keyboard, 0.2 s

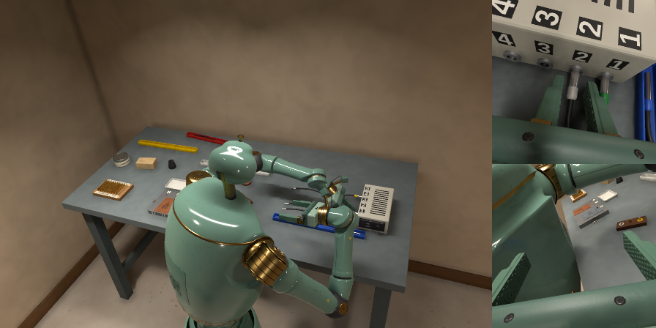R 64 996 1082, -88 13 46, 48 25 84, 110. L 335 1166 1231, 67 69 -28, -38 0 -92, 25. Base. Camera 1196, -6 58 81, 100 10 0

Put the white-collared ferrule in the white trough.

L> x25
